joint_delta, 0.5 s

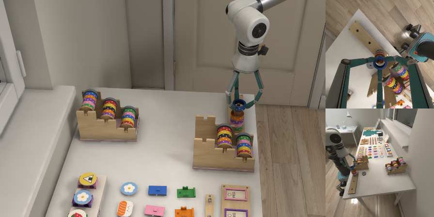R joints 86 117 -97 134 -99 77 107, 223 -432 124, 4 -2 -100, -3 100 -2, 36, tips 0 -23 199, 22 13 199, -21 13 199. Torso joints 325. Base. Camera 629 727 1115, -10 -76 -64, -99 15 -2

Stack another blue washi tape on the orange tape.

R487485469488474464509485t500520494i474485489m527484489 B500500500
